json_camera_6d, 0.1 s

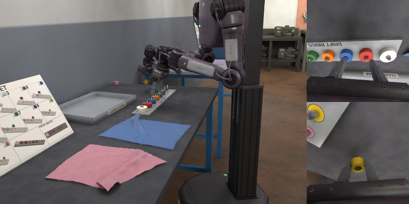R -49 -135 1926, -14 82 55, -88 16 -45, 32. L 12 -61 1582, -27 87 41, -45 26 -85, 58. Base. Camera 1280, -3 -96 -28
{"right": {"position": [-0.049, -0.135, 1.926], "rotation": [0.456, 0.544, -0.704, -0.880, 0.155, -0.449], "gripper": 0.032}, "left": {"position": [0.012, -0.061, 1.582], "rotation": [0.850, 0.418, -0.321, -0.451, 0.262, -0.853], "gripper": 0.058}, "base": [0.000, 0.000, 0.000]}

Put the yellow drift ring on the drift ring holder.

{"right": {"position": [-0.006, -0.130, 1.908], "rotation": [0.434, 0.547, -0.716, -0.892, 0.149, -0.427], "gripper": 0.001}, "left": {"position": [0.012, -0.062, 1.582], "rotation": [0.850, 0.419, -0.321, -0.451, 0.262, -0.853], "gripper": 0.058}, "base": [0.000, 0.000, 0.000]}
